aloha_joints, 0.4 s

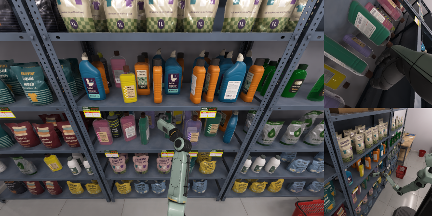R joints 12 23 101 53 -46 -133, 819 -39 1014, 97 -24 4, 24 97 0, 54, tips 20 20 148, 31 93 150, 8 93 150, -13 48 80. Torso joints 509. Base. Head 0 31. Camera 120 0 1513, 85 0 -52, 0 -100 0
[0.207, 0.398, 1.768, 0.923, -0.796, -2.317, 0.46, 0.020, 0.020, 0.148, 0.031, 0.093, 0.150, 0.008, 0.093, 0.150, -0.013, 0.048, 0.080, 0.509, 0.000, 0.000, 0.000, 0.000, 0.550]

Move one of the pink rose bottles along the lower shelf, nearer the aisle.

[0.210, 0.380, 1.797, 0.918, -0.804, -2.308, 0.47, 0.020, 0.020, 0.148, 0.031, 0.093, 0.150, 0.008, 0.093, 0.149, -0.013, 0.048, 0.080, 0.509, 0.000, 0.000, 0.000, -0.001, 0.550]
